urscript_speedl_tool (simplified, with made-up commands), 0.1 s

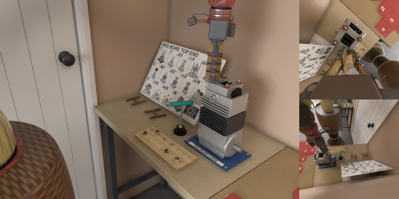R 205 279 753, 0 100 0, -25 0 -97, 18. Base. Camera 562, 0 44 90, 100 0 0

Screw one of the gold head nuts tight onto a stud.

speedl(in_tool([0.000, 0.000, 0.000, -0.02, -0.01, -2.21]), a=5)
rq_move(220)
set_base([0.000, 0.000, 0.00])
